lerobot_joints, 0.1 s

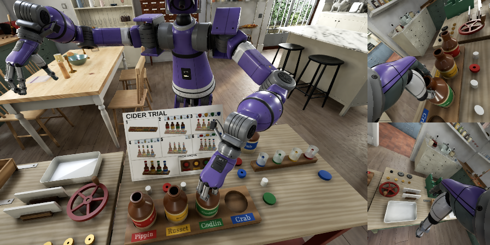R joints 105 73 -62 97 -104 81 -155, 516 -395 409, 0 0 -100, 100 -6 0, 96, tips 15 -12 123, 21 106 124, 4 106 125, -13 107 122. L joints 71 49 -57 85 62 -53 9, 587 236 153, 0 -3 -100, -93 38 -1, 33, tips 14 -23 124, 23 -71 126, 4 -70 125, -10 -43 56. Torso joints 486. Base. Camera 871 262 643, -74 -26 -62, -30 95 -4
{"right_j1.pos": 105.2, "right_j2.pos": 72.8, "right_j3.pos": -61.9, "right_j4.pos": 96.6, "right_j5.pos": -104.3, "right_j6.pos": 81.3, "right_j7.pos": -155.3, "right_grip.pos": 100, "right_thumb_x.pos": 15.0, "right_thumb_y.pos": -12.0, "right_thumb_z.pos": 123.1, "right_index_x.pos": 21.1, "right_index_y.pos": 105.7, "right_index_z.pos": 124.2, "right_middle_x.pos": 4.0, "right_middle_y.pos": 106.3, "right_middle_z.pos": 125.3, "right_ring_x.pos": -12.5, "right_ring_y.pos": 106.7, "right_ring_z.pos": 121.6, "left_j1.pos": 71.2, "left_j2.pos": 49.0, "left_j3.pos": -57.1, "left_j4.pos": 85.5, "left_j5.pos": 62.2, "left_j6.pos": -53.2, "left_j7.pos": 9.1, "left_grip.pos": 34, "left_thumb_x.pos": 13.7, "left_thumb_y.pos": -23.1, "left_thumb_z.pos": 124.3, "left_index_x.pos": 22.8, "left_index_y.pos": -71.4, "left_index_z.pos": 125.6, "left_middle_x.pos": 3.7, "left_middle_y.pos": -70.5, "left_middle_z.pos": 125.4, "left_ring_x.pos": -10.0, "left_ring_y.pos": -43.3, "left_ring_z.pos": 55.9, "t1.pos": 486.3, "forward.pos": 0.0, "left.pos": 0.0, "turn_left.pos": 0.0}

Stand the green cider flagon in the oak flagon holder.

{"right_j1.pos": 105.2, "right_j2.pos": 72.9, "right_j3.pos": -61.9, "right_j4.pos": 96.7, "right_j5.pos": -104.3, "right_j6.pos": 81.4, "right_j7.pos": -155.3, "right_grip.pos": 100, "right_thumb_x.pos": 14.9, "right_thumb_y.pos": -12.0, "right_thumb_z.pos": 123.1, "right_index_x.pos": 21.1, "right_index_y.pos": 105.6, "right_index_z.pos": 124.3, "right_middle_x.pos": 3.9, "right_middle_y.pos": 106.3, "right_middle_z.pos": 125.3, "right_ring_x.pos": -12.6, "right_ring_y.pos": 106.7, "right_ring_z.pos": 121.6, "left_j1.pos": 71.2, "left_j2.pos": 49.1, "left_j3.pos": -57.1, "left_j4.pos": 85.8, "left_j5.pos": 62.2, "left_j6.pos": -53.4, "left_j7.pos": 9.2, "left_grip.pos": 39, "left_thumb_x.pos": 14.2, "left_thumb_y.pos": -19.6, "left_thumb_z.pos": 124.3, "left_index_x.pos": 22.8, "left_index_y.pos": -74.9, "left_index_z.pos": 125.6, "left_middle_x.pos": 3.7, "left_middle_y.pos": -74.0, "left_middle_z.pos": 125.4, "left_ring_x.pos": -10.0, "left_ring_y.pos": -43.3, "left_ring_z.pos": 56.0, "t1.pos": 486.2, "forward.pos": 0.0, "left.pos": 0.0, "turn_left.pos": 0.0}
